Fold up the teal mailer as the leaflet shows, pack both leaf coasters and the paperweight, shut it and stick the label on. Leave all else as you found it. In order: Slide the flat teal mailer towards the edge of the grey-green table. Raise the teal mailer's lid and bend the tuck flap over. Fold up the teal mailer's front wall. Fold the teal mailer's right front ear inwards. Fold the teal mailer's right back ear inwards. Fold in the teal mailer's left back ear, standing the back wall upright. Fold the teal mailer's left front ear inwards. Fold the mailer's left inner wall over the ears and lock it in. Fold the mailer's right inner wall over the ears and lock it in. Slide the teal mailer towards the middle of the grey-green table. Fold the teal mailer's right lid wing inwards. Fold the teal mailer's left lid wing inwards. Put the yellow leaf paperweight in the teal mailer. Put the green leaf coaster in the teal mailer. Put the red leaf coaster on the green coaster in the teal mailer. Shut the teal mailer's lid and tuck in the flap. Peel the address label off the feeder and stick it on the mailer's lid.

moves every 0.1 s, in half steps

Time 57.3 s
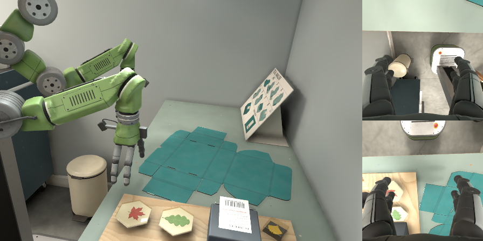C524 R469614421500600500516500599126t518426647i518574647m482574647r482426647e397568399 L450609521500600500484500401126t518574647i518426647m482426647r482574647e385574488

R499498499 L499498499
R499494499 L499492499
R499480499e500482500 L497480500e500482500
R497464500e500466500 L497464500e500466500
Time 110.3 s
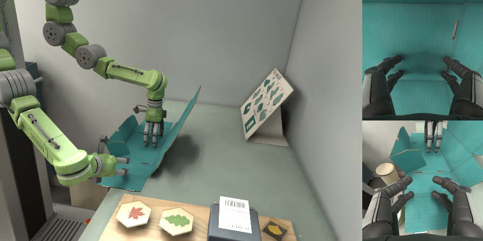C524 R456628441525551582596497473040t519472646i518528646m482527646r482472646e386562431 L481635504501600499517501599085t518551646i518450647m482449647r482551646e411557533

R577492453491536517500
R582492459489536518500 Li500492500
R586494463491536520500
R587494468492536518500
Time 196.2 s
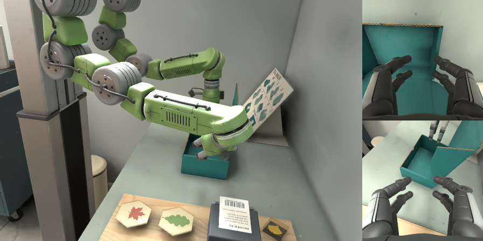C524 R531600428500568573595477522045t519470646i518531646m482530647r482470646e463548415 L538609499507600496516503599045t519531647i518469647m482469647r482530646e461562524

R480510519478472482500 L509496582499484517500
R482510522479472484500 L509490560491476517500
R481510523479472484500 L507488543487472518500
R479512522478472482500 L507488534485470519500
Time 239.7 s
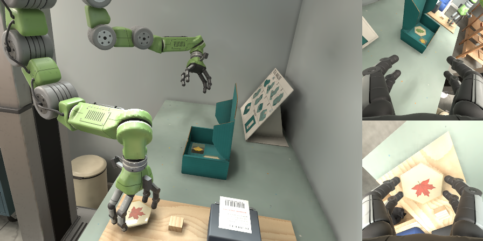C524 R478630389500600500563500578090t518446646i518552647m482553646r482449646e414570433 L525587552502564423410467471100t519558647i518442647m482442647r482557647e456538563

Rt500502500i500495500m500495500r500506500
Rt500503500i500495500m500495500r500506500
Rt500504500i500499500m500499500r500501500
Rt500504500
Rt500501500
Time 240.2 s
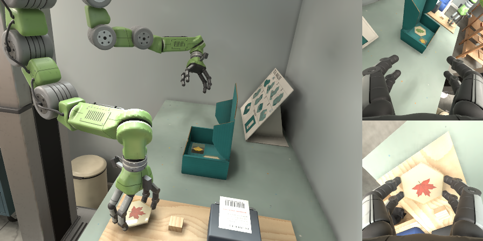C524 R478630389500600500563500578085t518449646i518550647m482551646r482450646e414570433 L525587552502564423410467471100t519558647i518442647m482442647r482557647e456538563

Rt500505500i500489500m500489500r500511500
Rt500512500i500478499m500478499r500522499
Rt500519499i500470497m500470497r500530497
Ri500472497
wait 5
R499500501
hold
hold
hold
R497476500
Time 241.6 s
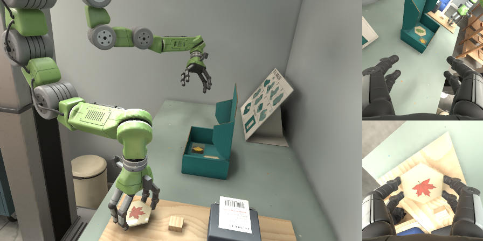C524 R478630390500600500563500578081t518451646i518548647m482548646r482452646e414570433 L525587552502564423410467471100t519558647i518442647m482442647r482557647e456538563

R497454500
R500438500
R500432500
R499426499
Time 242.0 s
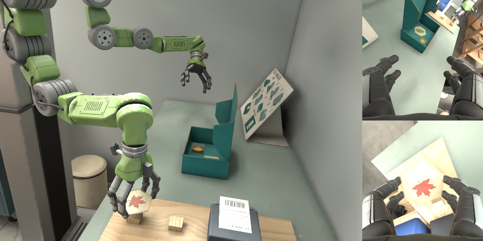C524 R478619390500600500563500578081t518451646i518548647m482548646r482452646e414567432 L525587552502564423410467471100t519558647i518442647m482442647r482557647e456538563

R499426499
R499452499
hold
hold
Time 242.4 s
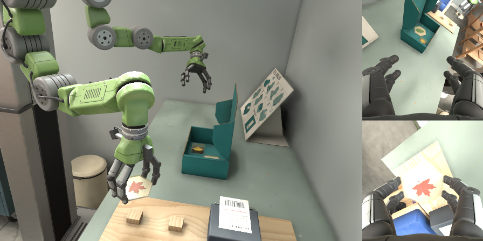C524 R478609390500600500563500578081t518451646i518548647m482548646r482452646e415563432 L525587552502564423410467471100t519558647i518442647m482442647r482557647e456538563

hold
B503500500
R497498500 B513500500
B526499500
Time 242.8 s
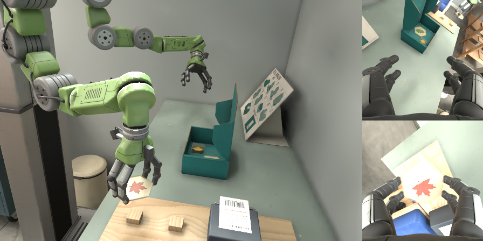C524 R479609389500600500563500578081t518451646i518548647m482548646r482452646e418563431 L526586552502564423410468471100t519558647i518442647m482442647r482557647e458538562

B536499500
B540499500
B537499500
B528499500
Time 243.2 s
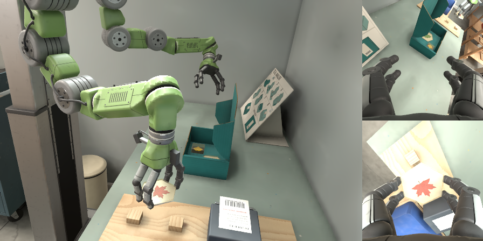C524 R496609386500600500563500578081t518451646i518548647m482548646r482452646e433563428 L543587549501564423410467471100t519558647i518442647m482442647r482557647e474538560

B514500500
hold
hold
hold
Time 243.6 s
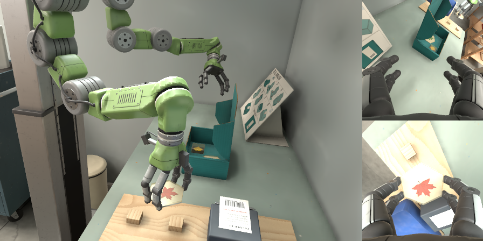C524 R498609386500600500563500578081t518451646i518548647m482548646r482452646e435563428 L544586549502564423410468471100t519558647i518442647m482442647r482557647e476538559

hold
hold
hold
hold
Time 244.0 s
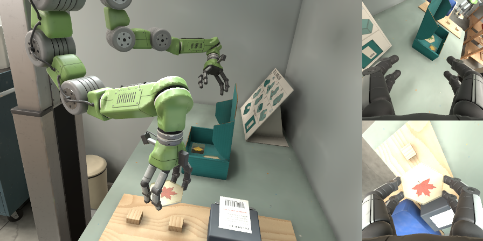C524 R499609386500600500563500578081t518451646i518548647m482548646r482452646e436563428 L546587548501564423410467471100t519558647i518442647m482442647r482557647e477538559

hold
hold
hold
R513498540500490500500
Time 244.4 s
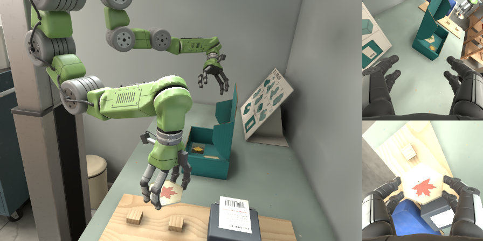C524 R498609386500600500563500578081t518451646i518548647m482548646r482452646e436563428 L545587549502564423410468471100t519558647i518442647m482442647r482557647e477538559

R530500579500480500500
R535500599500476500500
R532498602500476500500
R531498600501476499500
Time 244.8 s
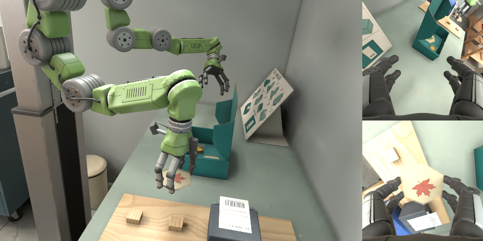C524 R505609404500600499550501587081t518451646i518548647m482548646r482452646e435563433 L545587548501564423410467471100t519558647i518442647m482442647r482557647e477538559

R529498599501476499500
R529498599501476499500
R532498599501476499500
R534498597503478500500
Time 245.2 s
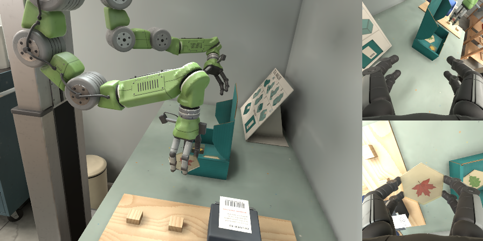C524 R512609425500600499534501594081t518451646i518548647m482548646r482452646e437562436 L545587549502564423410467471100t519558647i518442647m482442647r482557647e477538559

R534500597503478500500e529502517 Le501498501
R535502599503482497500
R534506597503486497500
R535506596501490499500
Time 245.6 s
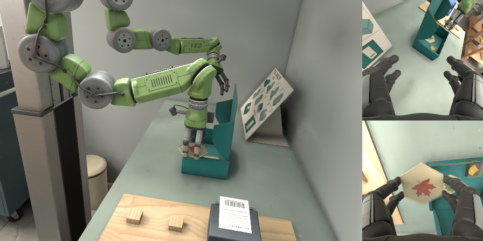C524 R520610446501600500522500598081t518451646i518548647m482548646r482452646e443562440 L545587549502564423410467471100t519558647i518442647m482442647r482557647e477538559

R535510596500492497500
R536510595502492496500
R532510587503492497500
R519504556
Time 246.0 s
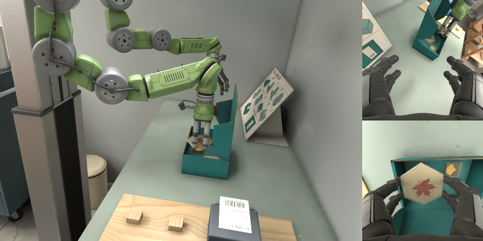C524 R527612466502600499516500599081t518451646i518548647m482548646r482452646e452560447 L545587549502564423410467471100t519558647i518442647m482442647r482557647e477538559

hold
hold
hold
hold
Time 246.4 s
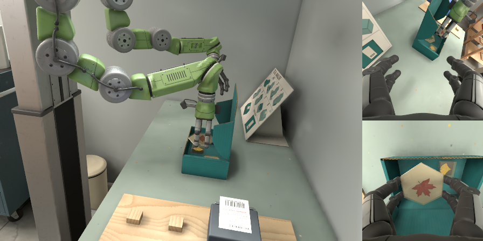C524 R528612469502600500515500599081t518451646i518548647m482548646r482452646e453560448 L545587549502564423410467471100t519558647i518442647m482442647r482557647e477538559

R499498499
R501498499
hold
R500498497
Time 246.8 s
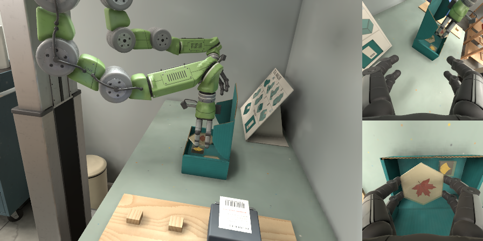C524 R529612469502600500515499599081t518451646i518548647m482548646r482452646e453560448 L545587549502564423410467471100t519558647i518442647m482442647r482557647e477538559

hold
hold
hold
R520532498499500499500
R541566497
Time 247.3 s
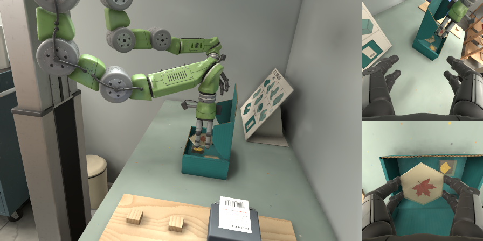C524 R529613469502600500515499599081t518451646i518548647m482548646r482452646e455560448 L545587549502564423410467471100t519558647i518442647m482442647r482557647e477538559

R547582495
R541576494500500497500
R523562495
R507542496
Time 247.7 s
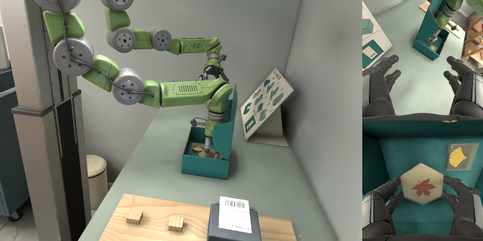C524 R539629468502600500515500599081t518451646i518548647m482548646r482452646e463561449 L545587549502564423410467471100t519558647i518442647m482442647r482557647e477538559

R497520497
hold
R496500498
hold
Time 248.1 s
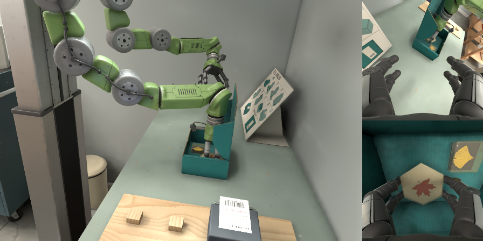C524 R539633468503600500515500599081t518451646i518548647m482548646r482452646e462562449 L545587549502564423410468471100t519558647i518442647m482442647r482557647e477538559

hold
hold
Rt500509500i500486500m500486500r500515500
Rt499500500i500500501m500500501r500500501
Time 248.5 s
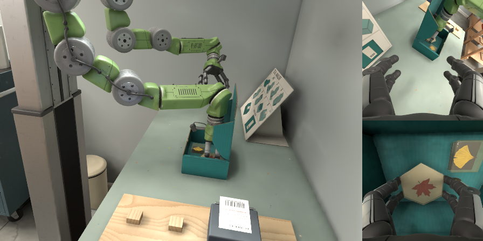C524 R539633468503600500515500599081t518451646i518548647m482549646r482452646e462562449 L545587549502564423410467471100t519558647i518442647m482442647r482557647e477538559

Rt500499500i500501500m500501500r500499500
Rt500498500i500501500m500501500r500499500
Rt500498500i500501500m500501500r500498500
Rt500498500i500502500m500502500r500498500
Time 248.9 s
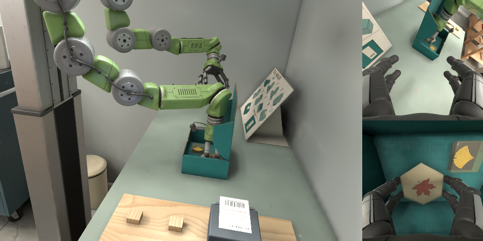C524 R539633468503600500515500599086t518448646i518550647m482551647r482449647e462562449 L545587549502564423410467471100t519558647i518442647m482442647r482557647e477538559

Rt500493500i500508500m500508500r500492500
Rt500494500m500507500r500493500
hold
hold
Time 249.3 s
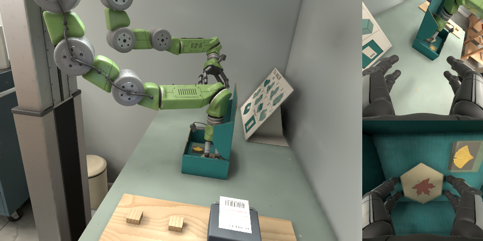C524 R539633468503600500515500599099t518442647i518557647m482558647r482443647e462562449 L545587549502564423410467471100t519558647i518442647m482442647r482557647e477538559

hold
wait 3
R481460506500500497500t500509500i500496500m500495500r500505500 L484528477497500491500
R467420512t500515500i500490500m500490500r500511500 L472558455492502483500
R463400516500500497500i500489500m500489500r500511500 L461572443491502478500
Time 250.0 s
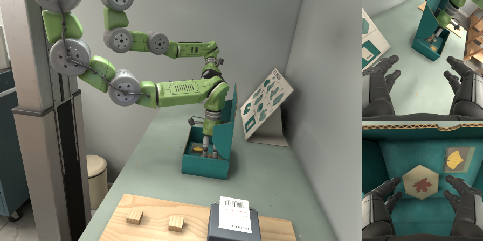C524 R536625469505600500515500599088t518450647i518554647m482554647r482447647e458562449 L543593544504562422408472472100t519558647i518442647m482442647r482557647e472544556

R470398515500500497500t500506500i500489500m500489500r500510500 L462570445492502477500
R481398518i500496500m500496500r500505500 L465574445491502478500
R494396520t500501500i500496500m500496500r500504500e515466513 L469574447491502478500e475534485
R501396521t500499500i500490499m500490499r500511499 L469576447491502478500
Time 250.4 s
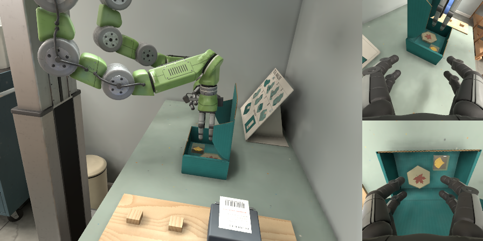C524 R532604473507600500515499599073t518456647i518545647m482545647r482456647e456557450 L536608533512555418404485476100t519558647i518442647m482442647r482557647e462554550

R501396521t500497500i500499500m500498500r500501500 L466574447492500477500
R498396521t500502500i500498500m500498500r500502500 L464574446492500477500
R499394520t500502500i500503500m500504500r500496500 L465566451492502480500
R512396519500500503500e532410517 L477542467495500489500e472544485
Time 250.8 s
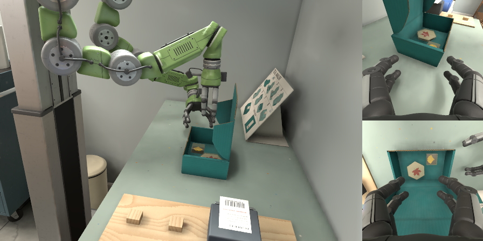C524 R533583478507600500515499599068t518457647i518541647m482541647r482459647e460546453 L530623522519548414403498478100t519558647i518442647m482442647r482557647e454562545

R529402519i500502500e540398517 L491514487e483534491
R549412517500500506500m500501500e527440511 L499500499e493512496
R569424515501500507500
R585440511501500507500e587406520 L499500499500500500500e500502500
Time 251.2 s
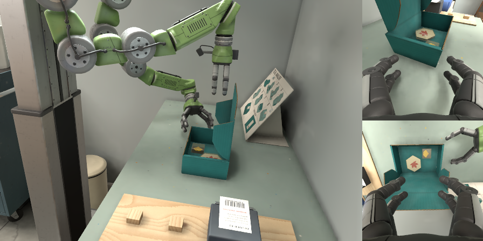C524 R542565481503600500515500599070t518457647i518543647m482543646r482458646e472528457 L529626521520547414403500477100t519558647i518442647m482442647r482557647e452566544

R590448506501500504500e587408517
R594470495
R590488487
R558496489
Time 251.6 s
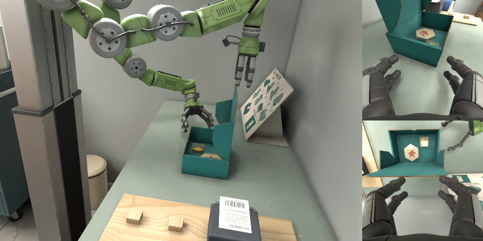C524 R562558482499600500515500599070t518457647i518543647m482543647r482458646e490512460 L529626521520547414403500477100t519558647i518442647m482442647r482557647e451566544

R521498494
hold
hold
hold
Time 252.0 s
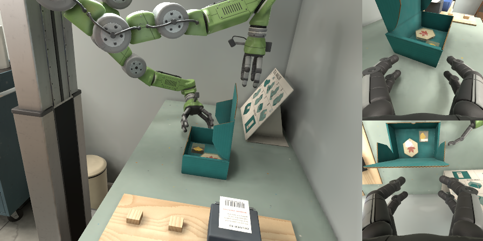C524 R565558481501600500515500599070t518457647i518543647m482543647r482458646e492512459 L529625521520547414403500477100t519558647i518442647m482442647r482557647e451566544

R497500497500500500500
L501500499
hold
hold
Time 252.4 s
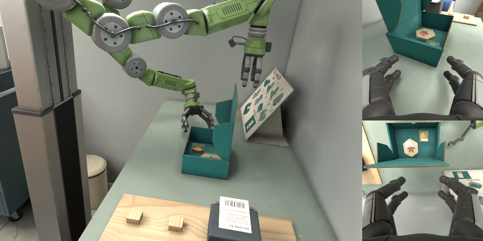C524 R565558481501600500515500599070t518457647i518543647m482543647r482458646e492511459 L529626521520547414403500477100t519558647i518442647m482442647r482557647e452566544

hold
hold
L497506470
R494504500 L498516445
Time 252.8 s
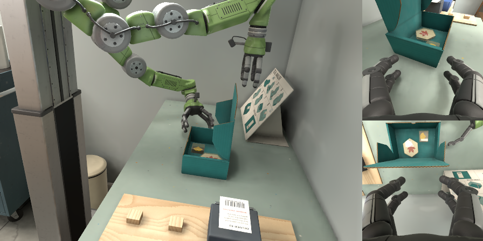C524 R565558481501600500515500599070t518457647i518543647m482543647r482458646e492512459 L529626520520547414403500477100t519558647i518442647m482442647r482557647e451566543

R487532498 L502516443
R475558499 L507508461
R452556504 L505502479
R430536508
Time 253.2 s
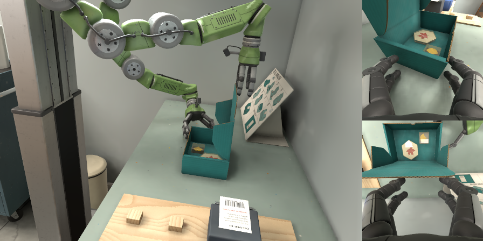C524 R562566481501600500515500599070t518457647i518543647m482543647r482458646e487520459 L530628510520547414403500477100t519558647i518442647m482442647r482557647e451567541

R416524510 L496498498
R412520511
R416522510
R419530510e442538494
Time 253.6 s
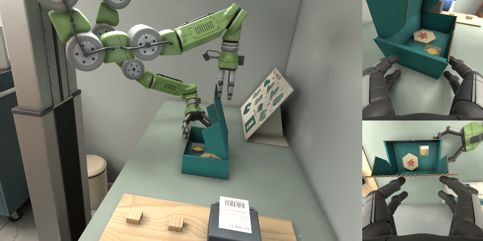C524 R545571484502600500515499599070t518457647i518543647m482543647r482458646e472529458 L530628510520547414403500477100t519558647i518442647m482442647r482557647e451567541

R423538509e442544494 Le504498502
R426544509 Lt499500500
R432550509
R435556509
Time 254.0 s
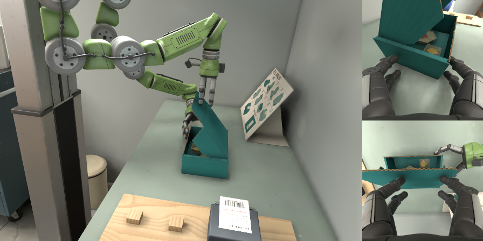C524 R528581486502600500516499599070t518457647i518543647m482543647r482458646e459539456 L530629510520547414403500477101t518559646i518442647m482442647r482557647e451567541

R439560508 Lt500498500
R445566505i500500499
R452570504
R460568504
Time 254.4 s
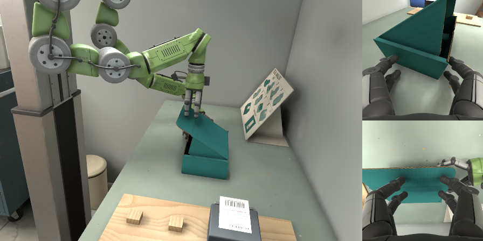C524 R517595488501600500516500599070t518457647i518543646m482543647r482458646e449547453 L530628510520547414403500477100t518558646i518442647m482442647r482557647e451567541

R474544502i500499500
R489516500
hold
Ri500500501 Lt501500501
L500496506
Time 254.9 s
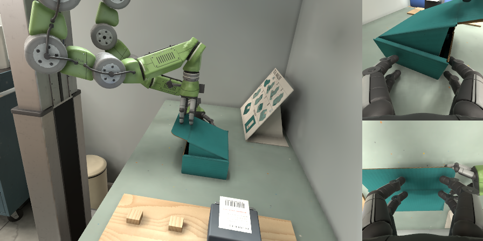C524 R514600489501600500515500599070t518457647i518543646m482543647r482458646e446550452 L530628510520547414403500477100t518558647i518442647m482442647r482557647e451567541

L504484540500498503500
L512472568503496509500t500499500
R497500500 L531466553505492520500
L546466517505488531500
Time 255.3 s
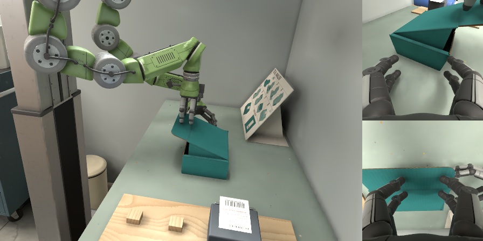C524 R514600489501600500515500599070t518457647i518543647m482543647r482458646e447550452 L533624520520549415404494474100t519558647i518442647m482442647r482557647e455565544

L553468495504486537500
L556468489506486536500
L554468488506486536500
L554466488506486536500
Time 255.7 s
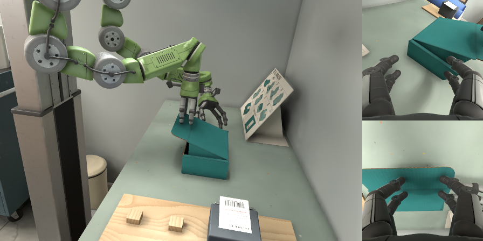C524 R514600489501600500515500599070t518457647i518543647m482543647r482458646e446550452 L545618518514557419412470464100t519558647i518442647m482442647r482557647e466559546

L554468488506486536500
L554468488505486534500
L554468488505486534500
L549470482506486533500
